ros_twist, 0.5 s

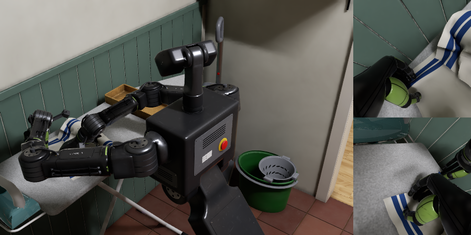R 424 224 895, -1 0 -100, 84 55 -1, 30, tips 15 24 124, 21 70 125, 4 68 125, -13 67 122, -27 70 109. L 617 223 895, 0 -1 -100, -99 16 0, 30, tips 14 -23 125, 21 -69 125, 4 -68 125, -13 -68 122, -28 -69 109. Base. Camera -701 904 1947, 55 -63 -55, -75 -66 0

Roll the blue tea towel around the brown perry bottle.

right_twist: {linear: {x: 0.011, y: -0.002, z: -0.001}, angular: {x: 0.00, y: 0.00, z: 0.00}}
right_gripper: {position: 0.015}
right_thumb: {thumb_x: 0.001, thumb_y: 0.011, thumb_z: 0.000}
right_index: {index_x: 0.000, index_y: -0.015, index_z: 0.001}
right_middle: {middle_x: 0.000, middle_y: -0.012, middle_z: 0.000}
right_ring: {ring_x: 0.000, ring_y: -0.015, ring_z: 0.000}
right_little: {little_x: 0.000, little_y: -0.015, little_z: 0.000}
left_twist: {linear: {x: -0.012, y: -0.002, z: 0.000}, angular: {x: 0.00, y: 0.00, z: 0.00}}
left_gripper: {position: 0.013}
left_thumb: {thumb_x: 0.000, thumb_y: -0.010, thumb_z: -0.002}
left_index: {index_x: 0.000, index_y: 0.012, index_z: 0.000}
left_middle: {middle_x: 0.000, middle_y: 0.014, middle_z: 0.000}
left_ring: {ring_x: 0.000, ring_y: 0.015, ring_z: 0.000}
left_little: {little_x: 0.000, little_y: 0.016, little_z: 0.000}
cmd_vel: {linear: {x: 0.000, y: 0.000}, angular: {z: 0.000}}
